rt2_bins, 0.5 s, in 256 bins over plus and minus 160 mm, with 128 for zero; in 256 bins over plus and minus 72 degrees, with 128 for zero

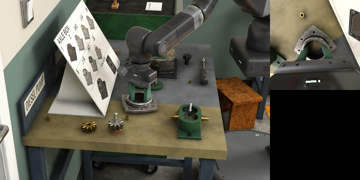R 648 436 869, -1 0 -100, 75 -66 0, 51. Base. Camera 775 1700 1608, -8 -87 -48, -100 8 2

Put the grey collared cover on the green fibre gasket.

0 126 120 194 127 128 112 98 128 128 128
